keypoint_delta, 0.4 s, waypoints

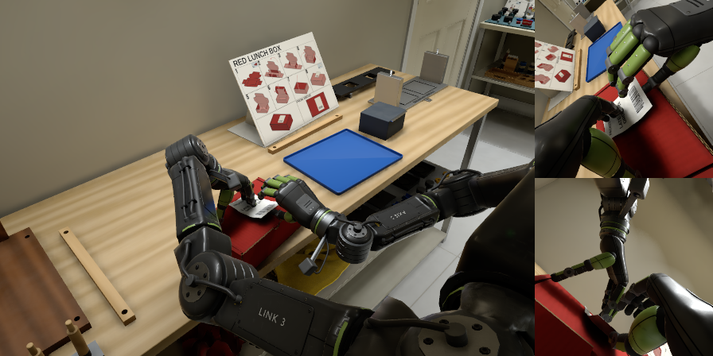R -12 564 698, -54 51 67, -48 -84 26, 32, tips 15 19 125, 21 66 125, 4 66 125, -13 67 122, -27 69 109. L -89 591 694, -3 100 -3, -63 -4 -77, 96, tips 15 12 123, 21 -105 125, 4 -108 125, -12 -107 122, -28 -104 103. Base. Camera 1482, -1 58 82, 100 3 0

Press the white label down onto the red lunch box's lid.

R511500491498497501502505499t500504499i500501501m500500500r500500500l500500500 L502509503497495492496503492t500501501i500499499m498496500l500500500 B500500500
